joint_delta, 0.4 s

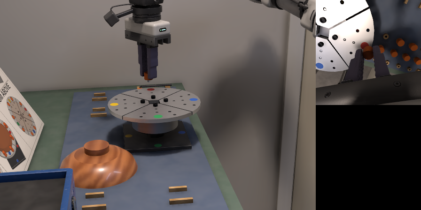R joints 69 101 -78 111 -76 97 2, 678 -96 136, 1 0 -100, 66 -75 1, 19. Torso joints 571. Camera 589 959 446, 6 -94 -35, -100 -6 -3

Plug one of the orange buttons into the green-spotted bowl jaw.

R418529514596547471682491
